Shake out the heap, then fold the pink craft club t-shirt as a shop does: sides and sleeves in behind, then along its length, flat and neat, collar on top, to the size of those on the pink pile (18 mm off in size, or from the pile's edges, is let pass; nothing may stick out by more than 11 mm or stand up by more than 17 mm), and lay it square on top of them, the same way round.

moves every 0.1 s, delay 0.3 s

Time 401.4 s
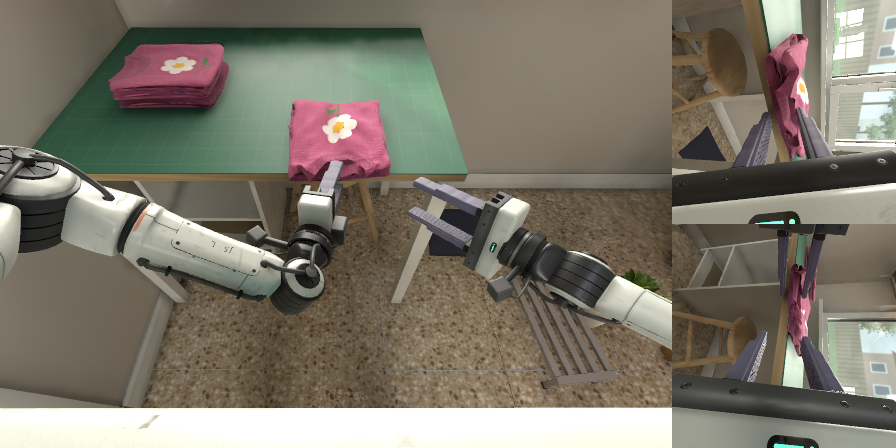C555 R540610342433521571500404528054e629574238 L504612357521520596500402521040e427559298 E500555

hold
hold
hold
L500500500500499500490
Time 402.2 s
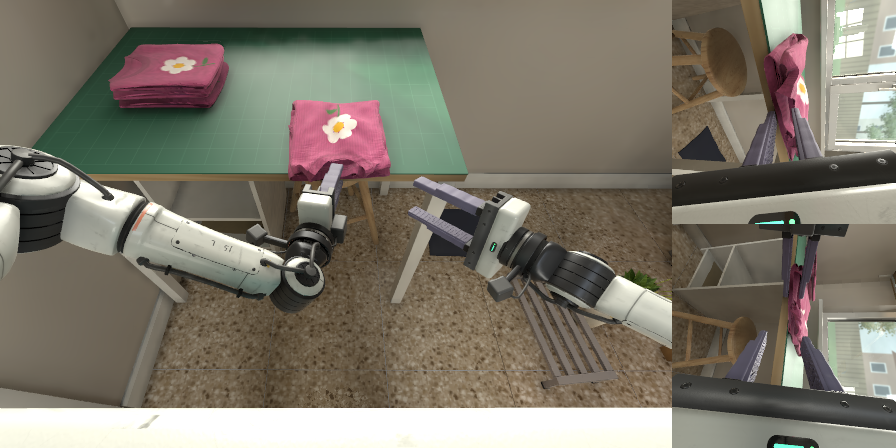C555 R540611343433521571500404528054e629574238 L505612357521520596500402521025e427559298 E500555

hold
hold
hold
L500500500500499500492
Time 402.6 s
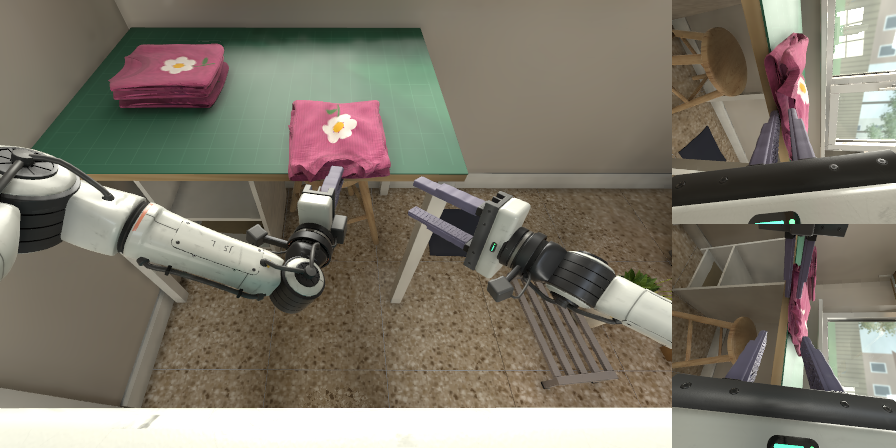C555 R540611343433521571500404528054e629574238 L505612358521520596500402521015e426559298 E500555

hold
hold
hold
L500500500500501500495
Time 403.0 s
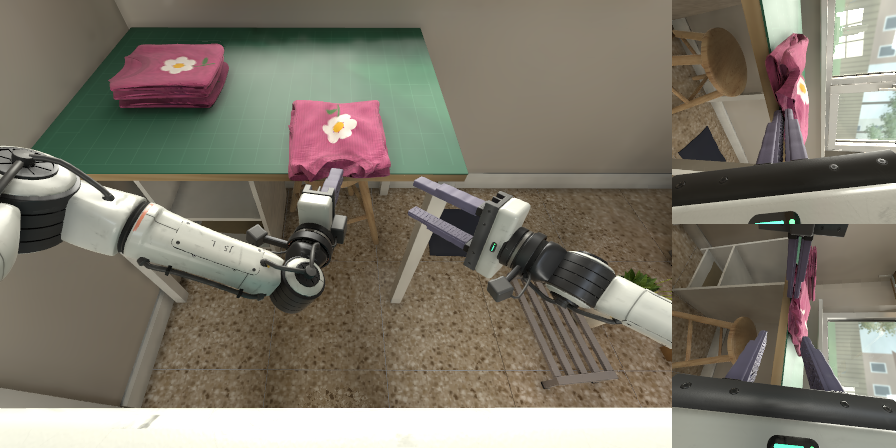C555 R540611343433521571500404528054e629574238 L505612358521520596500402521004e427559298 E500555

hold
L500501500500500500500
hold
hold
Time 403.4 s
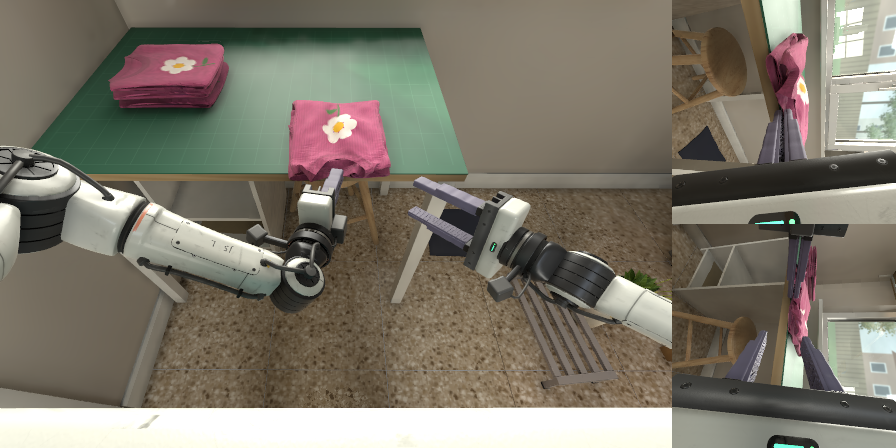C555 R540611343433521571500404528054e629574238 L505612358521520596500402521003e426559298 E500555

hold
hold
L500500500
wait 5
L500500499
L500500497
L500500495
L500500493
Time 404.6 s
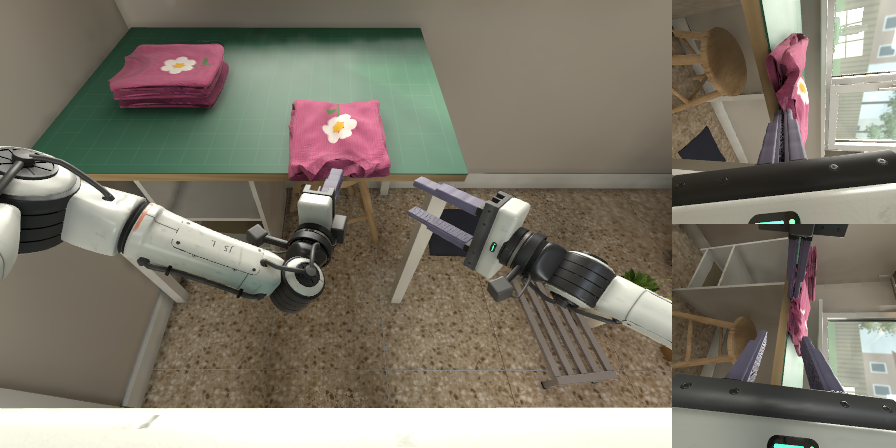C555 R540611343433521571500404528054e629574238 L505612357521520596500402521003e426559298 E500555

L500500493
L500500493
L500500492
L500500492
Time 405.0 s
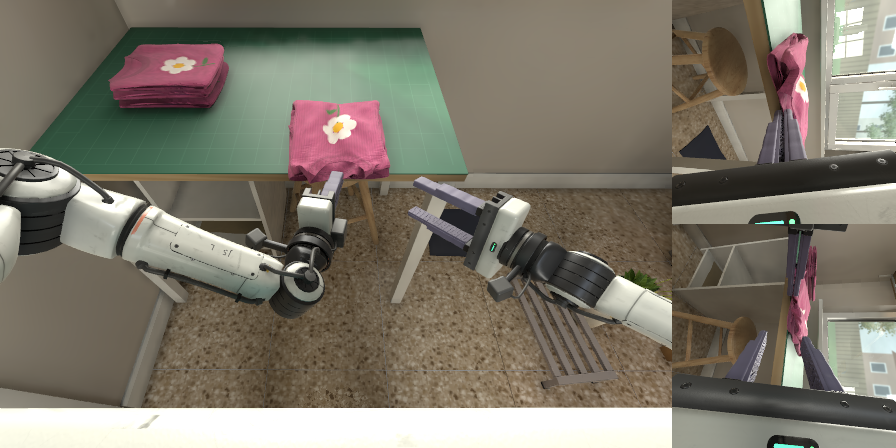C555 R540611343433521571500404528054e629574238 L505612355521520596500402521003e426560298 E500555

L500500493
L500500493
L500499494
L500499496
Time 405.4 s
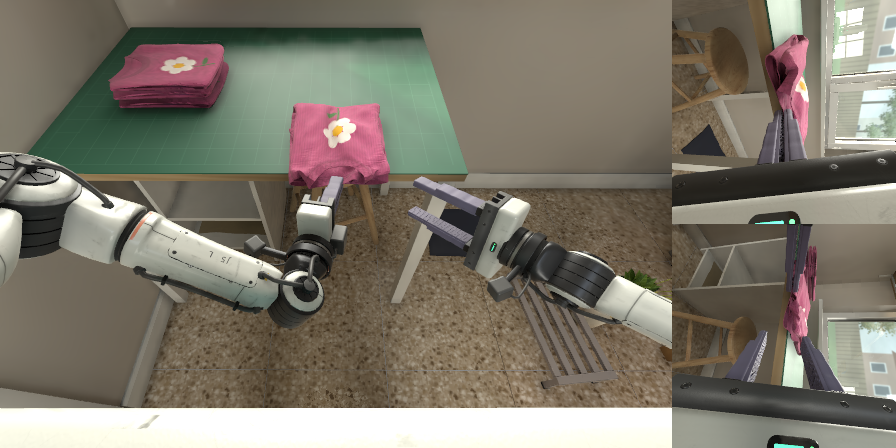C555 R540611343433521571500404528054e629574238 L504612352521520596500402521003e426561297 E500555

Le502498501
hold
hold
hold
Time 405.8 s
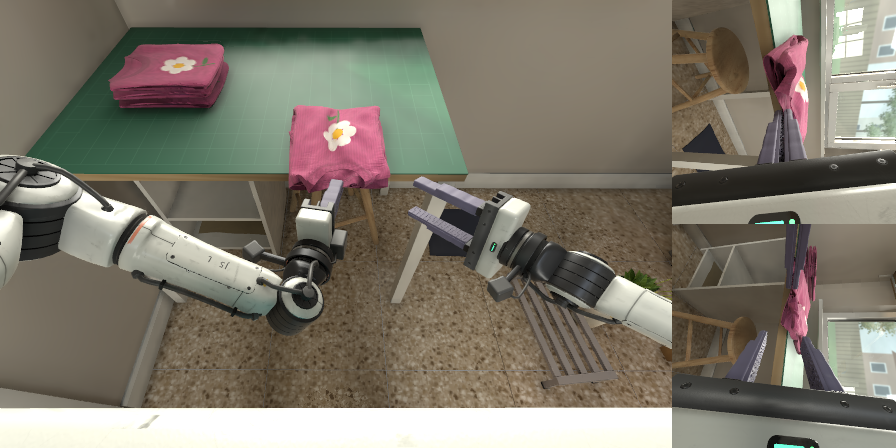C555 R540611343433521571500404528054e629574238 L504612350521520596500402521003e426561297 E500555

hold
hold
L500500500500500500510
L500500500500500500508
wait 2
L500499500500500500516
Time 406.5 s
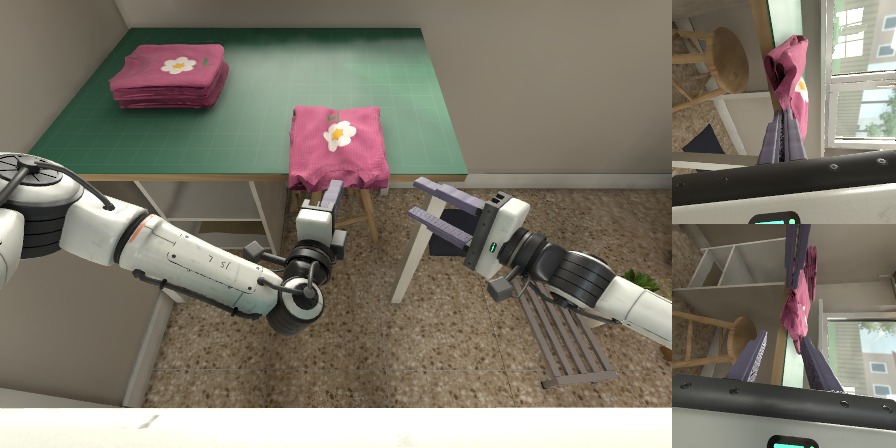C555 R540611343433521571500404528054e629574238 L504612350521520596500402521007e426561298 E500555

hold
L500499500500500500537
L500499500
L500498500500500500526
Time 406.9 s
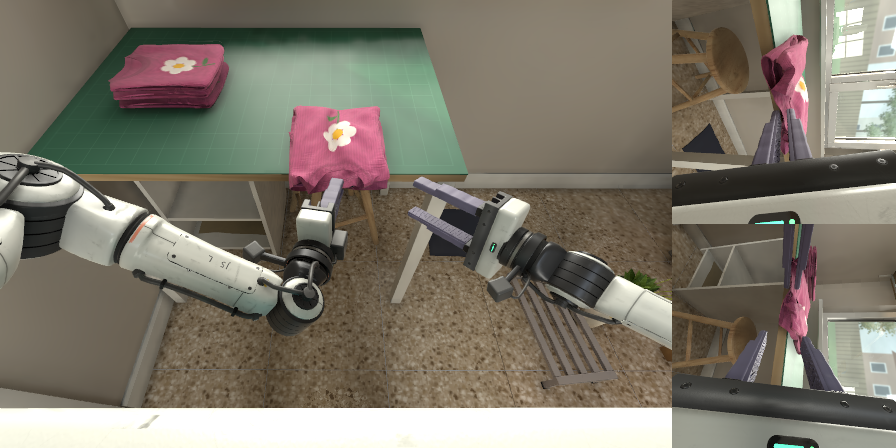C555 R540611343433521571500404528054e629574238 L505612350521520596500402521011e426561298 E500555

hold
hold
hold
hold
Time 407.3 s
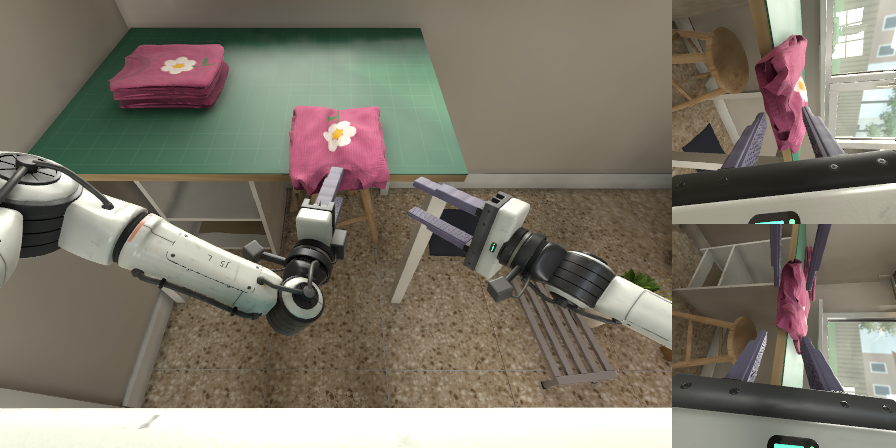C555 R540611343433521571500404528054e629574238 L505611350521520596500402521058e426560298 E500555

hold
hold
hold
hold
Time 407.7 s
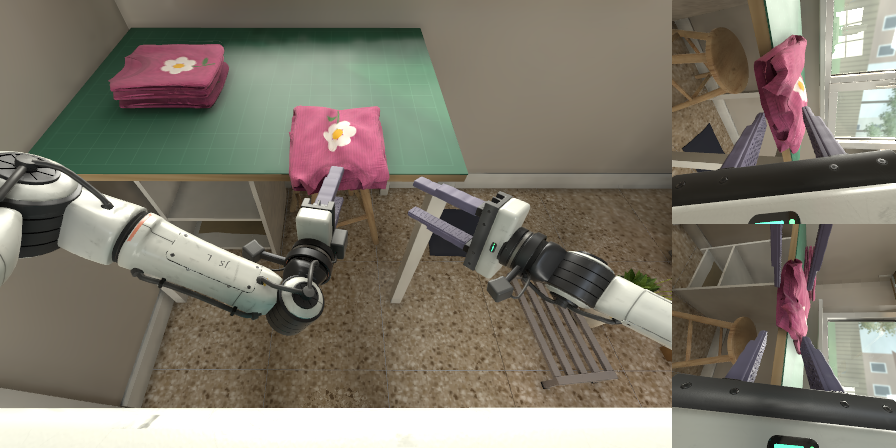C555 R540611343433521571500404528054e629574238 L505611350521520596500402521058e426560298 E500555

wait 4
R499500501 L498500500500499500500
R497500502501501500503 L496499500500498500500
R495500503 L494499500500497500500
R493500503 L492499500500496501503
R492500505501501500500 L489500501500494501500
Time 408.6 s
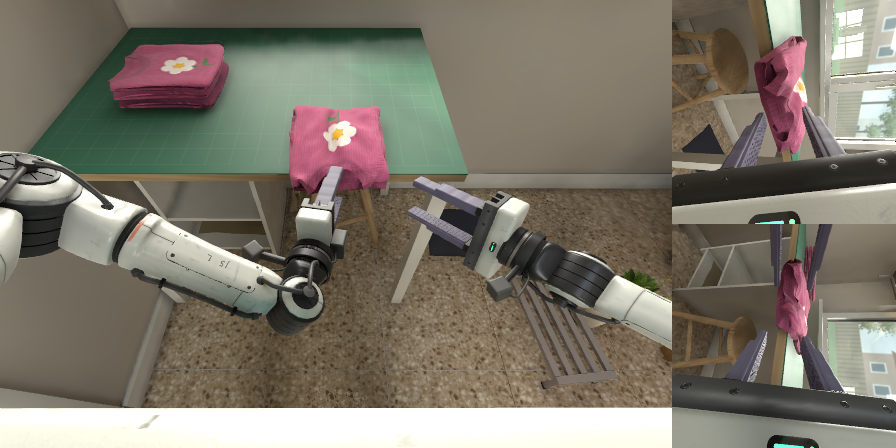C555 R539611343433520572500404527054e628575238 L504611350520520596500402521058e426560298 E500555

R490500505 L488500501500493501505
R490500506501501499500 L488499500500493502500
R490500507501501499503 L488499500500493502500
R490500507501502500500 L488499501500493501500
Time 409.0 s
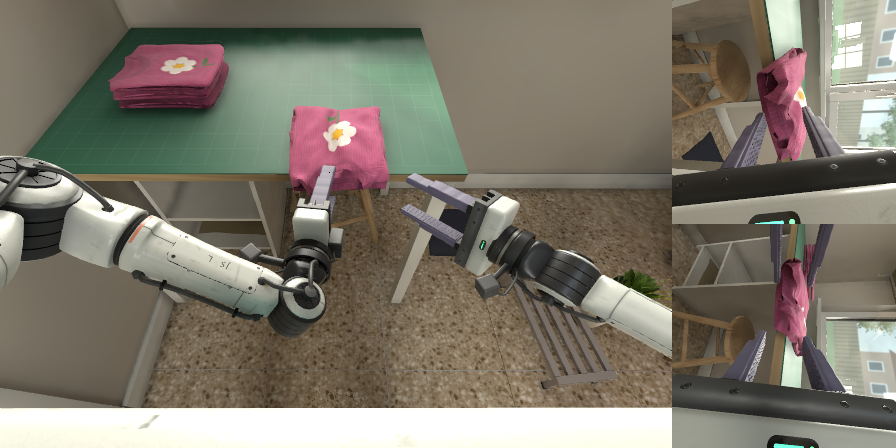C555 R536611345434519573500403526057e627578239 L500611350513521597500402521058e426561297 E500555

R490500507501502500500 L488499501500493501500e505500501
R491500507e489512503 L488500501500493502500e504500501
R491500508e490509505 L488500503500493502500
R491500508e491507506 L489501504500493501500
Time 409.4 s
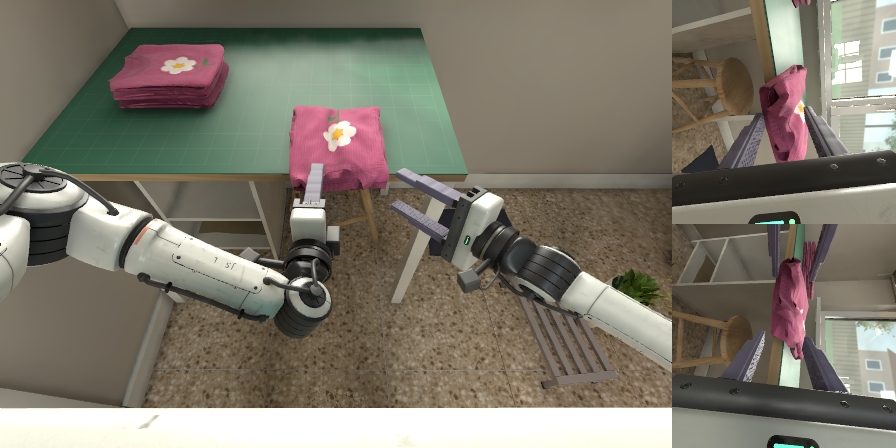C555 R531611348436519575500403525060e621584240 L494610350501521598499402521063e427563297 E500555

R491500508e492506507 L490500505500493501500
R492501508e492506508 L489500506500493502500
R492500509e492505508 L490500507500494502500
R493500508e493504507 L491500507500494501500
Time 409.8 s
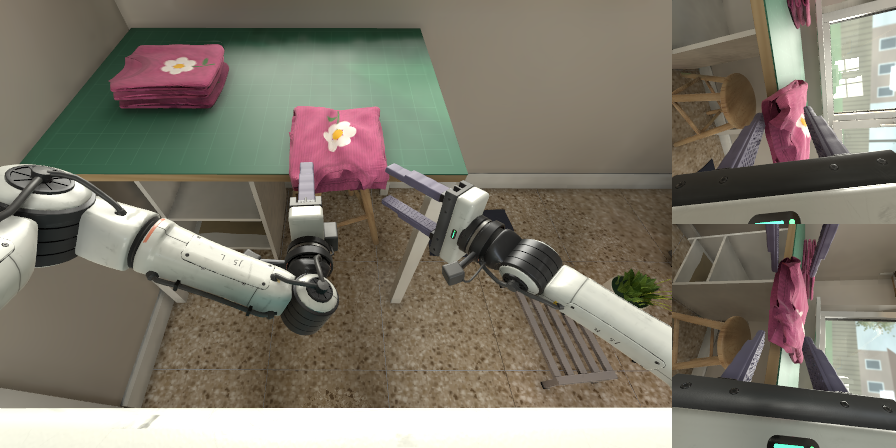C555 R528611351436519575500403524060e618587242 L490611352492521597500402521063e428564297 E500555

R495501506e494503506 L493500506500495501500
R497500505e496503504 L495501505500497501500
R497499503e497502502 L497500503500498500500
R499500502e498502501 L498500502
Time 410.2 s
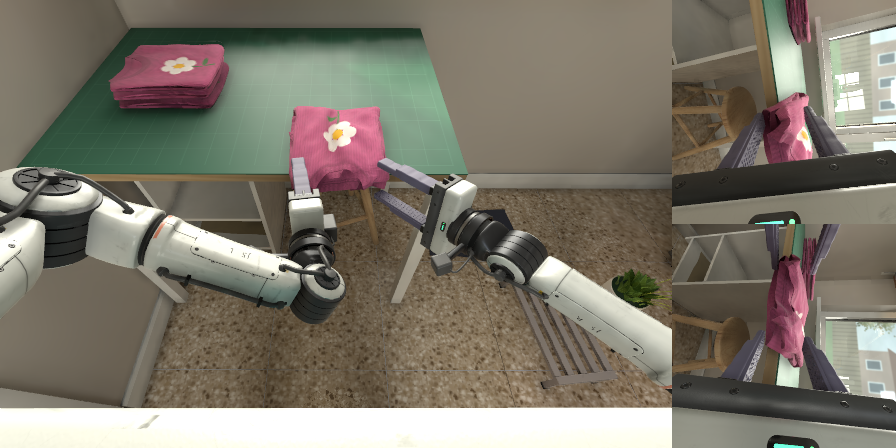C555 R524611355436519575500403524060e614589246 L485611355481521596500402521063e430565297 E500555

hold
R500501500 L500500500
hold
hold
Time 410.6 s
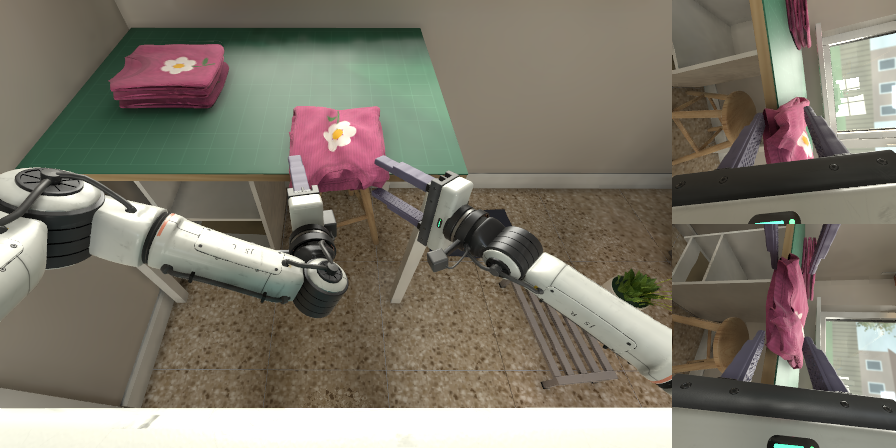C555 R524611356436519575500403524060e613590247 L484611356480521596500402521063e430564297 E500555

hold
R500500501 L500500501
R500500502 L500501503
R500501503 L500501505
R500501503 L500502505
R499501503 L500501504
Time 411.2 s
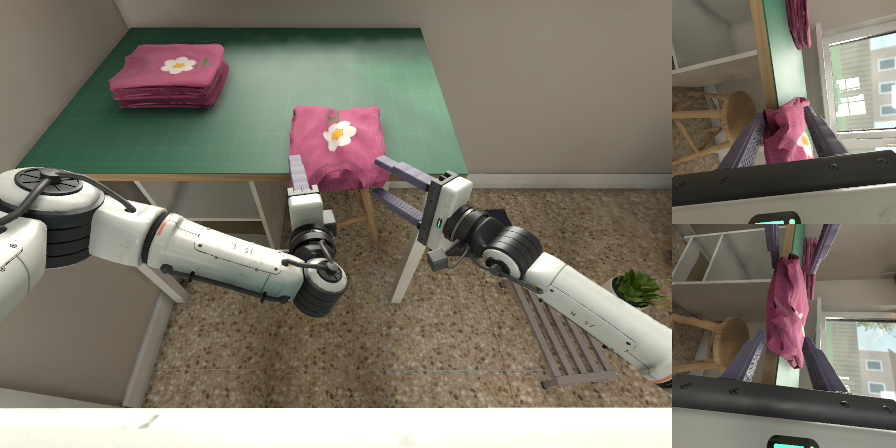C555 R524611356436519575500403524060e613590247 L484611357480521596500402521063e430564297 E500555

R499500502 L500501504
R500500501
hold
hold
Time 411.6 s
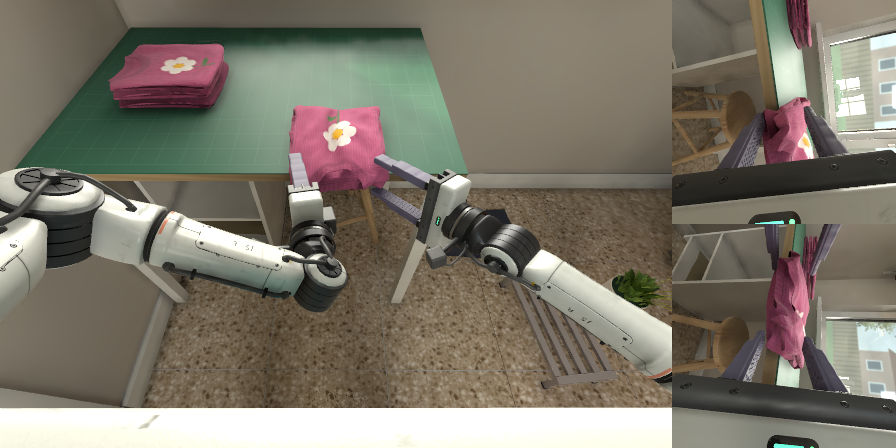C555 R523611357436519575500403524060e613590248 L484611359480521596500402521063e430565297 E500555

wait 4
R500500500500500500497 L500500500500500500497
hold
R500500500500500500488 L500500499501500500489
hold
R500500499500500500490 L500500498500500500479
R500500498500500500490 L500499498
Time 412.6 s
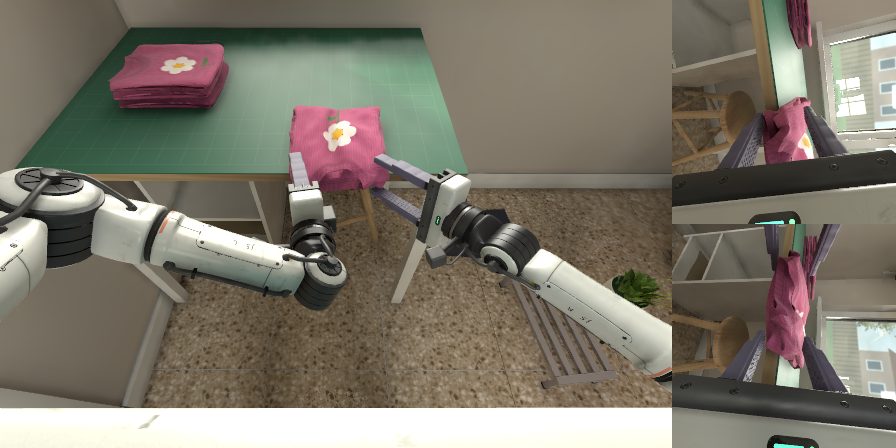C555 R524611357436519575500403524050e613590248 L484611359480520596500402521062e431565297 E500555

R501500498500500500490 L499499498500500501490
R501499499501500500490
R500499499501500500490 L500500498500500500490
R500500499
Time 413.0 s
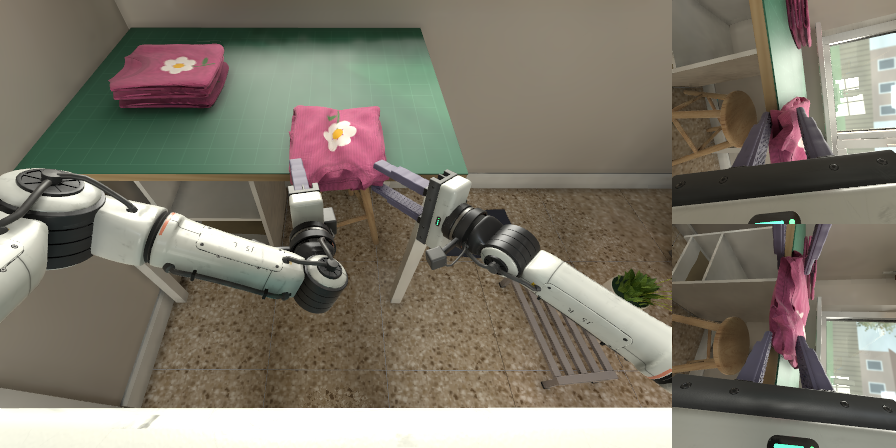C555 R524611357436519575500403525030e613590248 L484611358480520596500402521031e430565297 E500555

R500500499500500500490 L500501498500500500490
R500500499 L500501498
R500501498499500500495 L500501498500500500494
hold
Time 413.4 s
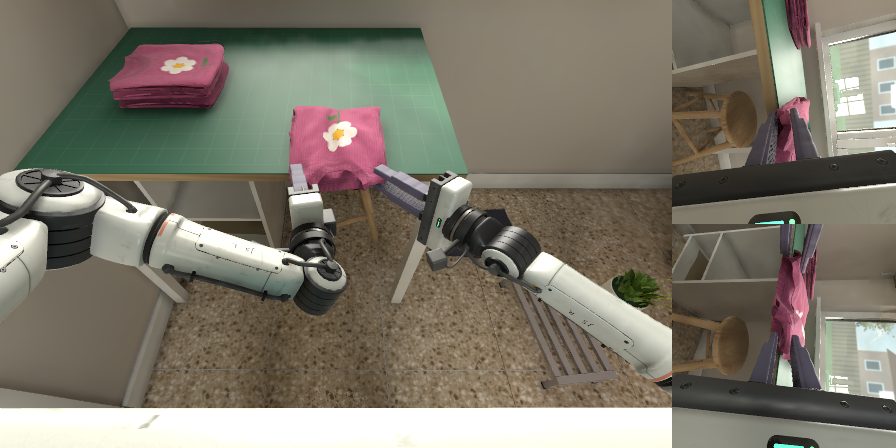C555 R524611356436518575500403524011e613590247 L484611357480520596500402521012e430565297 E500555

R501502498 L500501499
hold
hold
hold
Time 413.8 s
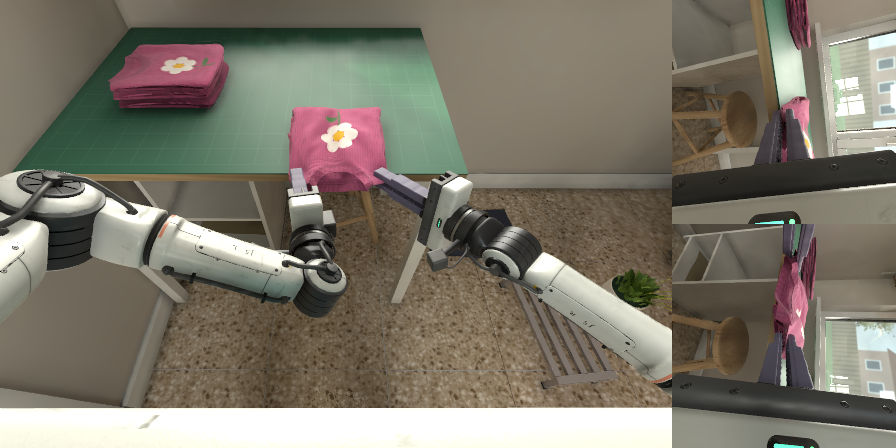C555 R524611356436518575500403524007e613590247 L484611357480520596500402520007e430565297 E500555

L500500499
hold
hold
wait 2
E506493
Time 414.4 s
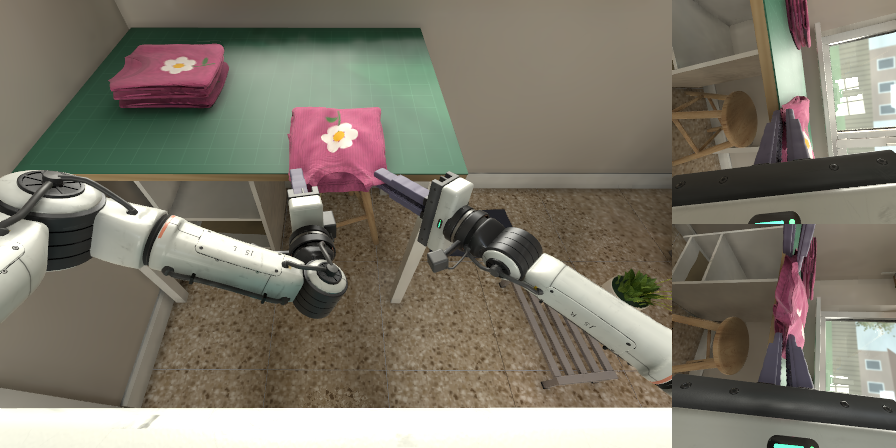C555 R524611356436518575501403524007e613590247 L484611356480520596500402520007e430565297 E500555

E525472
E554440
E583407
E604383
E613373
E606381
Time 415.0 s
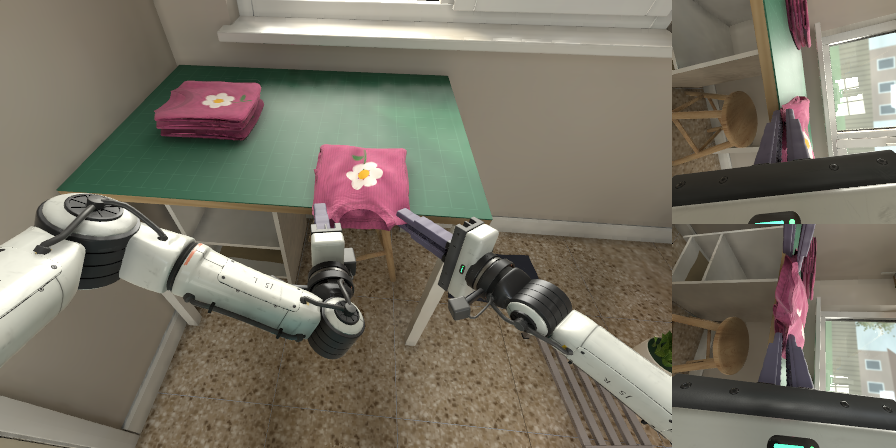C543 R546615347451518585505403523007e614594224 L507615355498520598504402520007e443569306 E511543

E585405
E554440
hold
hold
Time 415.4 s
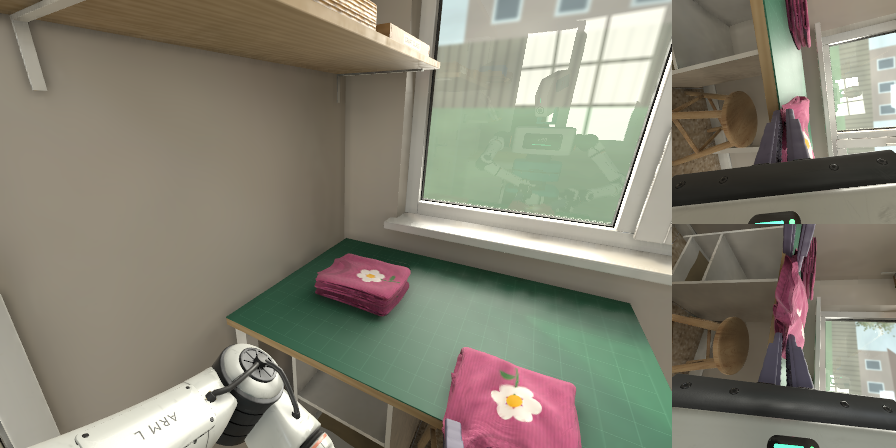C513 R594627314493518598515403519007e601606174 L562627338540520589512402516007e483581322 E537514

hold
hold
hold
hold
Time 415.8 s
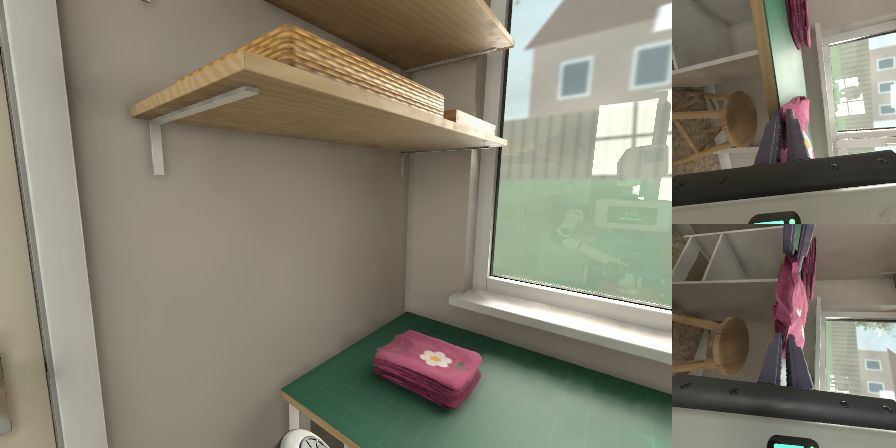C507 R602629306502518598516403518007e596608165 L572629332549520585514402515007e492583324 E542508

E498501
E484513
E456536
E422563
E394586
E381597
E386593
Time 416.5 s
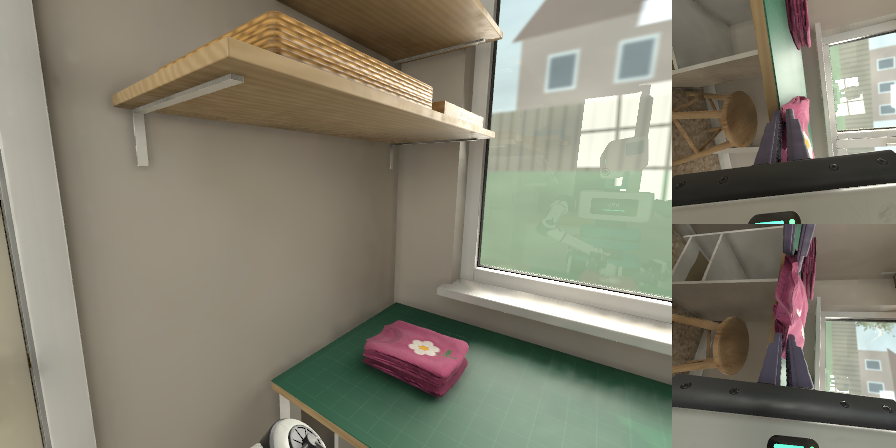C512 R593627315492518598514403519007e602606174 L561627339540520590512402517007e482581322 E536513

E408574
E443546
hold
hold
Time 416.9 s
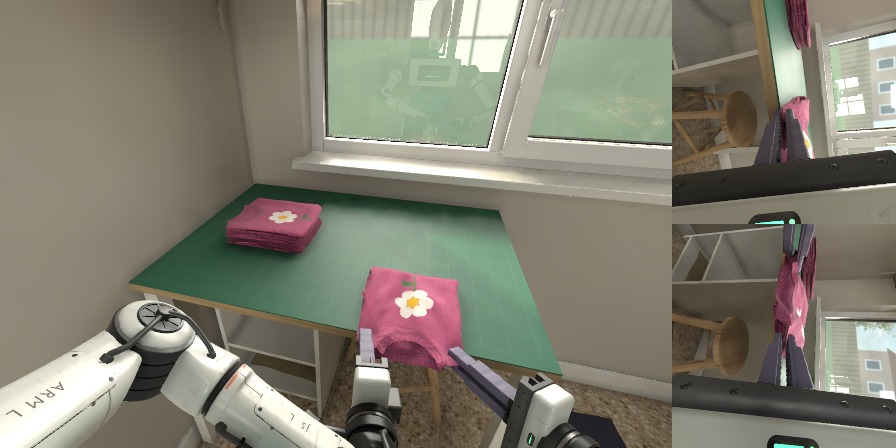C535 R541618348448518583504403524007e614597227 L502618354494520598503402520007e440572302 E508535

hold
hold
hold
hold
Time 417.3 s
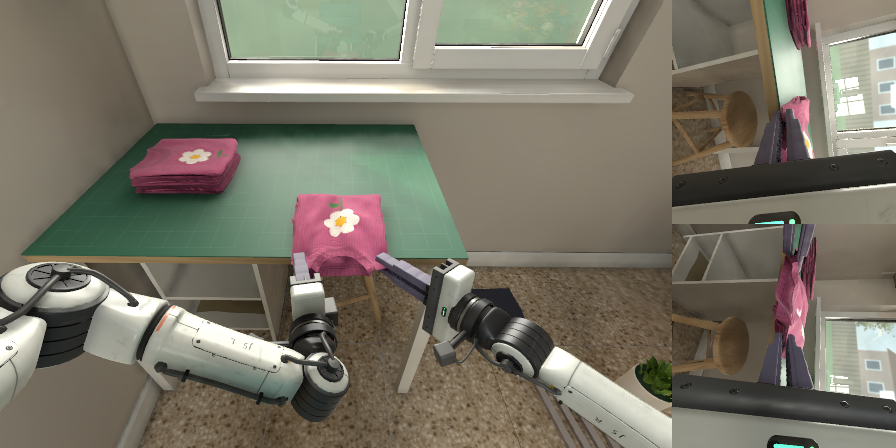C541 R524616353436518575501403524007e613594244 L485616353480520596500402520007e431570294 E500542

R500500500 L500499500
R500499500 L500498500499500500500
R500496500498500500500 L500496500498500500500
R501494500497500500500 L500493500498500500500
R501491500497500500500 L500491500497499500500
R500489501497500500500 L500490500496499500500
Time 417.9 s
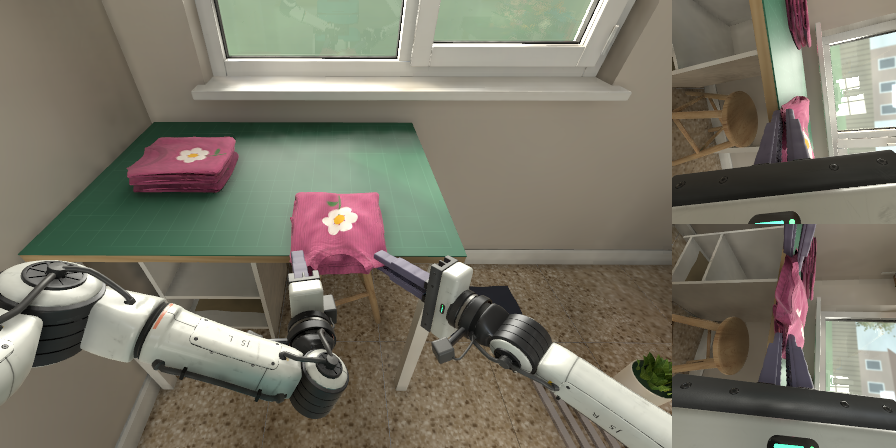C541 R524615353436519575500403525007e613594244 L484615353480522596500402522007e430569294 E500542

R500487502496500500500 L499488501496500500500
R500486502496500500500 L499487501496500500500
R500485502495499500500 L500486502495500500500e496486504
R500484503494499500500 L500484502495500500500
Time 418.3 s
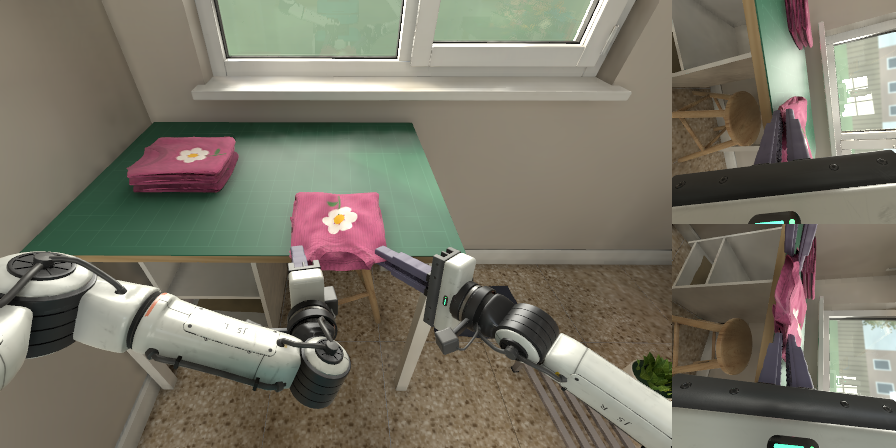C541 R524611353436523574500405530007e615593246 L484611353479527594500404527007e428566295 E500542

R500484504494500500500 L500483504495500500500
R499484505494500500500 L500484504494500500500
R500483506494500500500 L500484506494500500500
R500484506494500500500 L500484506494500500500
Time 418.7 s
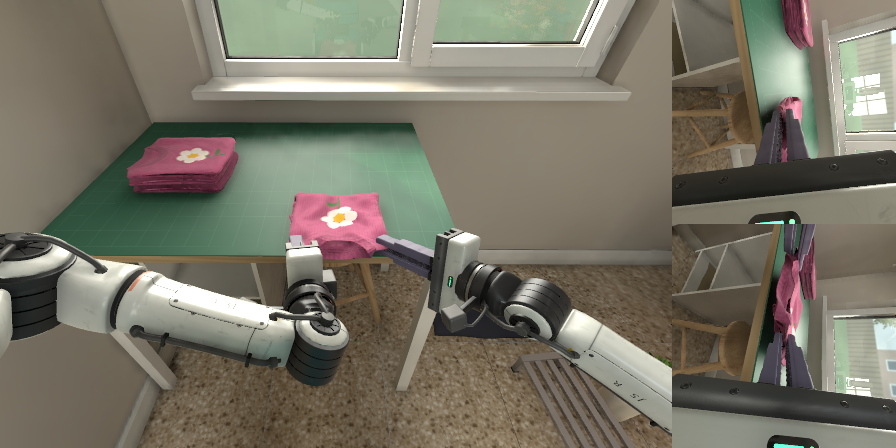C541 R524604355436529571500408538007e617589250 L484604354480534592500406535007e426560296 E500542

R500484506494500500500 L500484507494500500500
R500483507494500500500 L500484507494500500500
R501484507494500500500 L500484507494500500500
R500484507494500500500 L500484507494500500500
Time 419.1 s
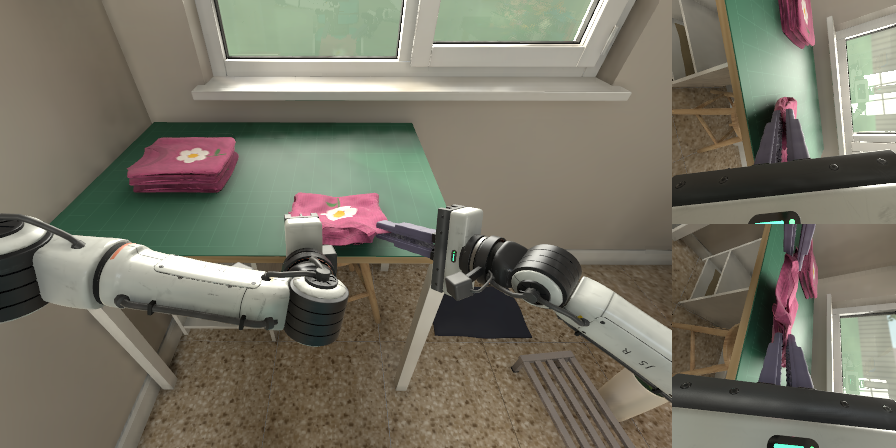C541 R524597357436536568500412547007e617585256 L484597357480542588500410543007e424555297 E500542

R500484506494500500500 L500484506494500500500
R500483506494500500500 L500483506494500500500e499485502
R500483506494500500500 L500483506494500500500e500484502
R500484505493500500500 L500483505494500500500
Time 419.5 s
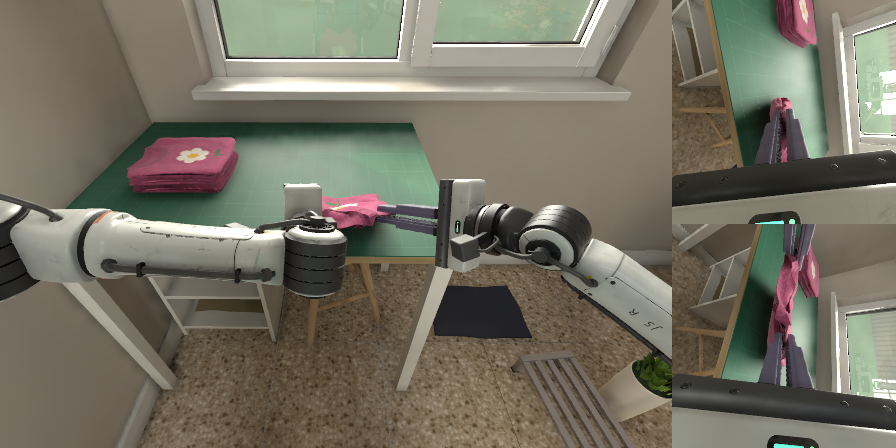C541 R524590360436542564500416555007e616580263 L484590360480550584500414551007e423550298 E500542

R500484505493500500500 L500484505495500500500
R500483505494500500500 L500483505495500500500
R500483505494500500500 L500484505494500500500
R501484505493501500500 L500483505494500500500
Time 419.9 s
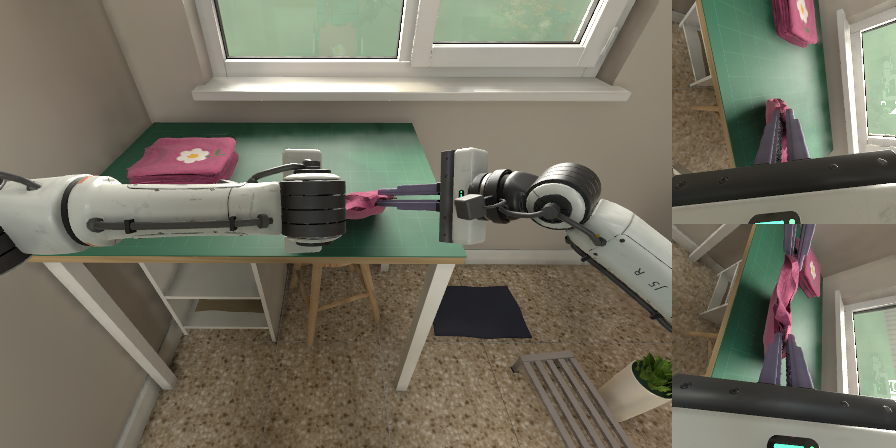C541 R524583362436548560500422563007e614576269 L484583362480557579500419559007e424544299 E500542

R500484506493500500500 L500484505495500500500
R500483506493500500500 L500483505495500500500
R500483505493500500500 L500483506494500500500
R500483505494500500500 L500483506495500500500
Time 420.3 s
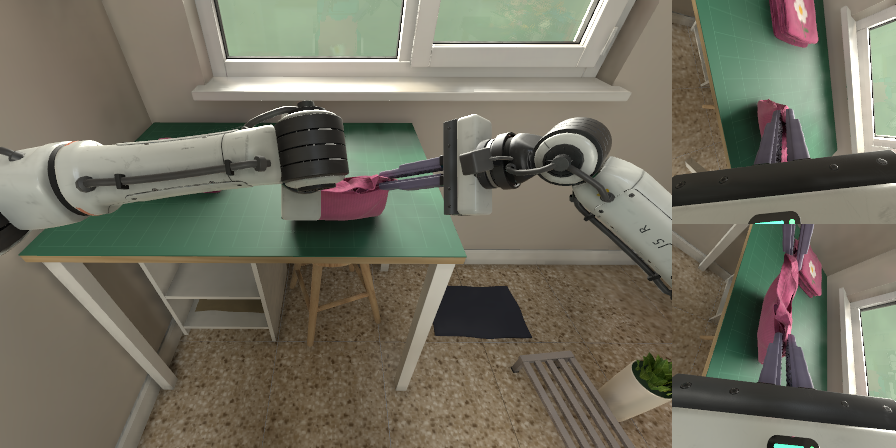C541 R524576365436554555500429570007e612571276 L484576365480564574500424565007e425539299 E500542

R500484505494500500500 L500484505495500500500
R500484505494500500500 L500484504495500500500
R500485504494500500500 L500485504495499500500
R501487504494501500500 L499486504496499500500
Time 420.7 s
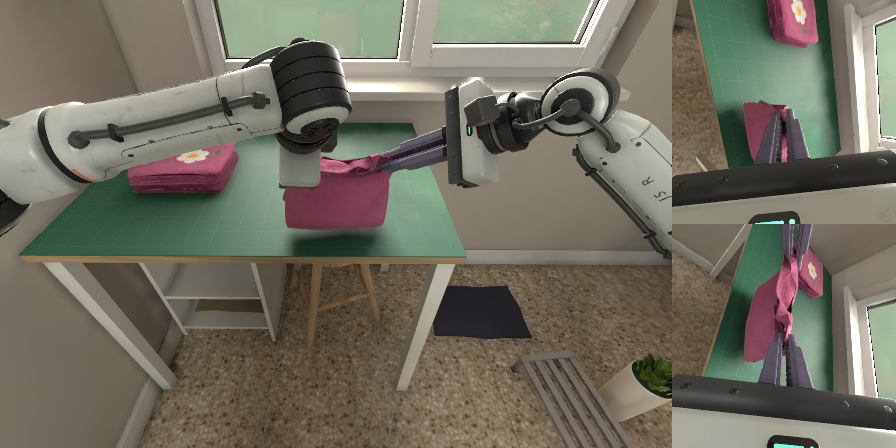C541 R524568367436559549500436577007e608564282 L484569367480570569501430572007e427534300 E500542

R500489503495501500500 L500488504496500500500
R500490503496500500500 L500490503497500500500
R500491503497500500500 L500491502498500500500
R500493502498500500500 L500493502498500500500
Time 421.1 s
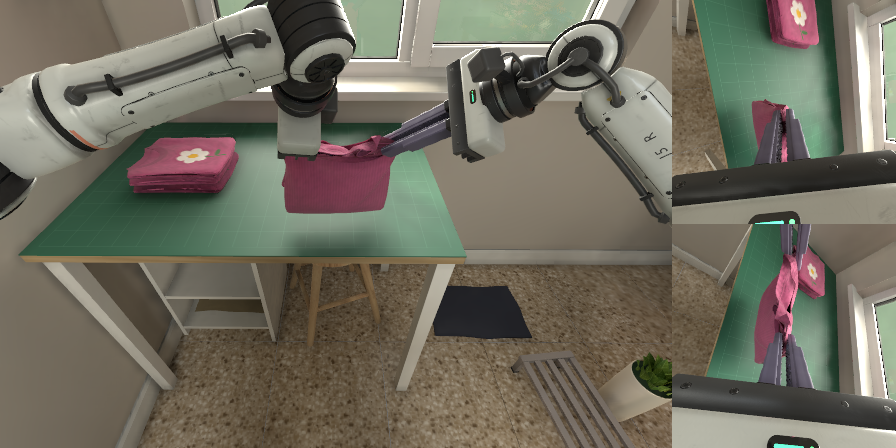C541 R524563369436563544501443582007e605559286 L484563369479575563500435576007e430530300 E500542

R500495501498500500500 L500495501498500500500
R500497501 L500497501
R500498501 L500498501
hold
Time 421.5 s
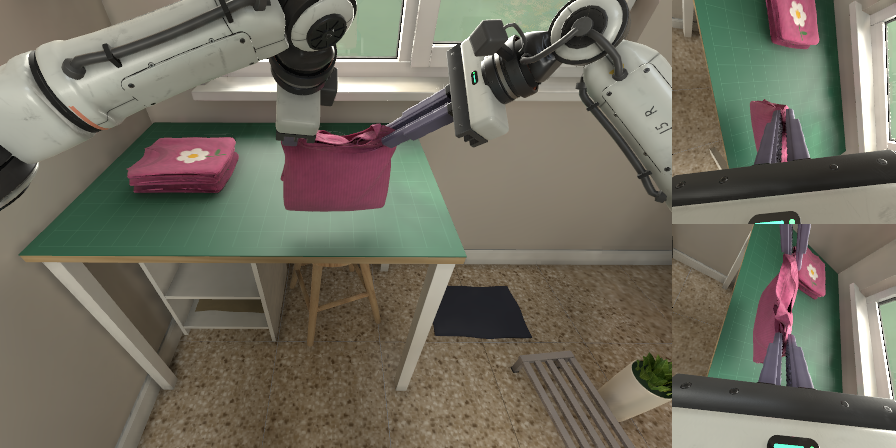C541 R524560370436565542500446584007e603556288 L484560369479577561500438578007e431529300 E500542

hold
hold
L499500500499500500500
hold
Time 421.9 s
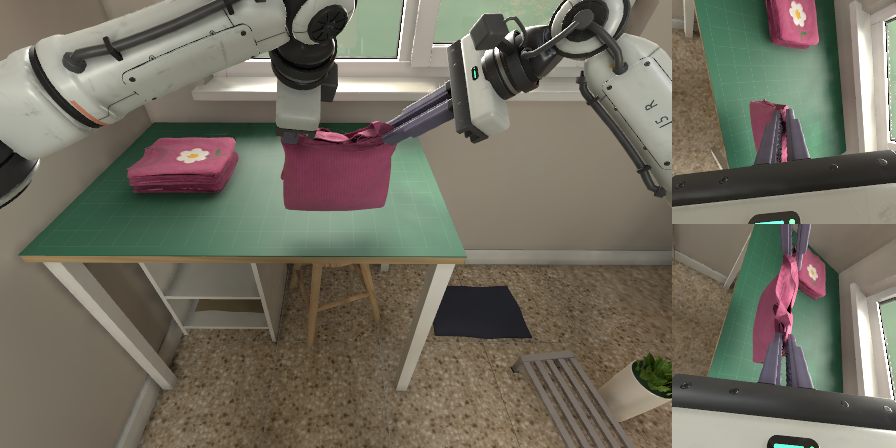C541 R524559370436565541500447584007e602556289 L484559370479577561500438578007e432528300 E500542

hold
hold
hold
hold
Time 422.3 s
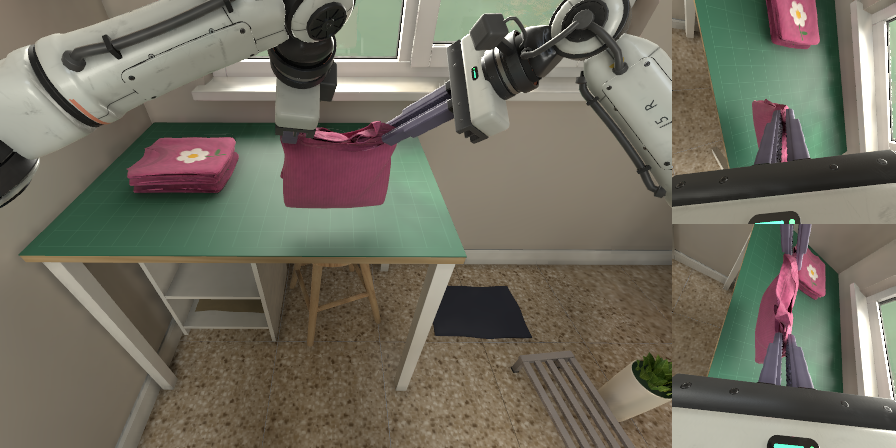C541 R524559370436565541500446584007e602556289 L484559370479577560500438579007e432528300 E500542

hold
hold
hold
hold
